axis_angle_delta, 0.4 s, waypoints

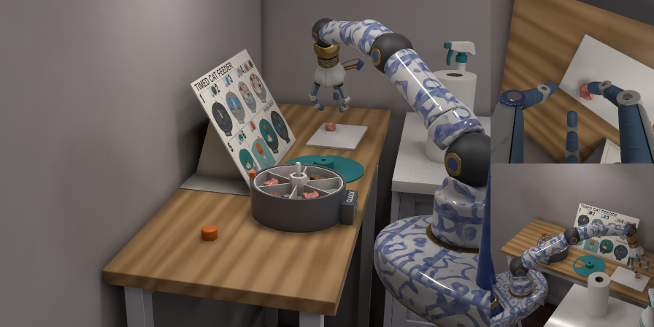R 658 -361 91, 14 -38 -91, -31 86 -41, 53, tips 0 -35 147, 30 17 147, -30 17 146. Base. Camera -459 1245 641, 63 -69 -36, -74 -67 -2

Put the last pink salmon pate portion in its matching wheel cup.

position: 0.0 0.1 -4.8; rotation: 0.00 0.01 1.00 0.5; thumb: 0.0 0.0 0.0; index: 0.0 0.0 0.0; middle: 0.0 0.0 0.0
base: 0.0 0.0 0.0
